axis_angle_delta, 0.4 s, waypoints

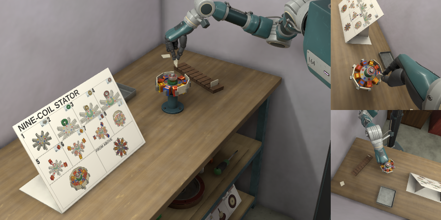R 370 -505 1011, 3 -1 -100, 99 -15 3, 0, tips 15 38 125, 17 51 125, 7 44 65, -10 42 57, -22 41 52. Base. Camera 895 1049 1858, -25 -80 -55, -95 30 -1

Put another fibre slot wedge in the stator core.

position: 7.2 5.5 -1.5; rotation: 0.01 -0.04 1.00 21.2; thumb: 0.2 1.0 -0.3; index: 0.0 -0.3 -0.1; middle: 0.0 0.0 0.0; ring: 0.0 0.0 0.0; little: 0.0 0.0 0.0
base: 0.0 0.0 0.0
